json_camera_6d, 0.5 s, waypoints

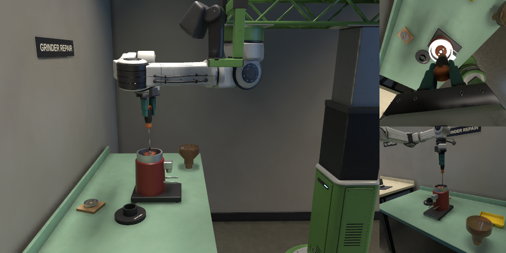R -178 -58 1309, 0 97 24, 67 -18 72, 31. Base. Camera 640, 0 -97 -24
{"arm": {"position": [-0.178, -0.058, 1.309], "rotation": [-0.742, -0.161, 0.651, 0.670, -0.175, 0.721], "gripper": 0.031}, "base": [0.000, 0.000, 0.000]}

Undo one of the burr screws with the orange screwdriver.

{"arm": {"position": [-0.178, -0.050, 1.311], "rotation": [-0.997, -0.020, 0.080, 0.082, -0.239, 0.967], "gripper": 0.021}, "base": [0.000, 0.000, 0.000]}
